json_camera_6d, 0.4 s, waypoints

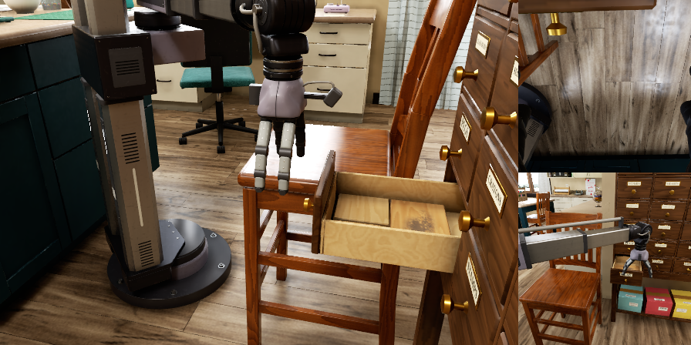R 38 -11 720, 1 90 43, -26 41 -87, 126, tips 18 -74 146, 18 74 146, -18 74 146, -18 -74 147. Camera 1069, -1 -91 -42
{"arm": {"position": [0.038, -0.011, 0.720], "rotation": [0.965, 0.100, -0.241, -0.261, 0.415, -0.872], "gripper": 0.126, "thumb": [0.018, -0.074, 0.146], "index": [0.018, 0.074, 0.146], "middle": [-0.018, 0.074, 0.146], "ring": [-0.018, -0.074, 0.147]}}

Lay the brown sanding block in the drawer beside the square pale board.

{"done": true}
